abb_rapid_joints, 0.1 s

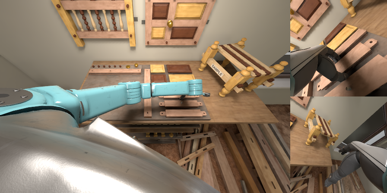R joints 73 90 -62 121 61 -58 45, 471 -423 287, 21 -2 -98, 97 -10 21, 96, tips 15 -12 123, 21 106 124, 4 106 125. L joints 56 0 -67 68 10 -92 87, 550 24 45, 0 0 -100, -87 -49 0, 51, tips 15 -14 124, 21 -80 125, 4 -80 125. Torso joints 382. Base. Head 30 55. Camera 107 35 568, 50 28 -82, 49 -87 0
T_ROB_R: MoveAbsJ [73.4,90.1,-62.5,120.9,61.0,-57.5,44.9], vmax, fine, tool0;
T_ROB_R: g_MoveTo 96.0;
T_ROB_R: Set_thumb [15.0,-12.0,123.1];
T_ROB_R: Set_index [21.2,105.7,124.2];
T_ROB_R: Set_middle [4.1,106.3,125.3];
T_ROB_L: MoveAbsJ [56.2,-0.2,-67.0,67.9,9.5,-91.9,86.8], vmax, fine, tool0;
T_ROB_L: g_MoveTo 51.4;
T_ROB_L: Set_thumb [15.0,-13.6,124.4];
T_ROB_L: Set_index [21.0,-80.0,125.5];
T_ROB_L: Set_middle [3.7,-79.8,125.2];
Set_torso [382.5];
Set_base [0.0,0.0,0.0];
Set_head [29.5,55.1];

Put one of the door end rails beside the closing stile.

T_ROB_R: Set_index [21.2,105.6,124.3];
T_ROB_L: MoveAbsJ [56.1,-0.2,-67.1,67.8,9.5,-91.6,86.8], vmax, fine, tool0;
T_ROB_L: g_MoveTo 50.7;
T_ROB_L: Set_thumb [15.1,-15.0,124.4];
T_ROB_L: Set_index [21.0,-78.6,125.5];
T_ROB_L: Set_middle [3.7,-78.7,125.2];
Set_base [-0.2,0.2,0.0];
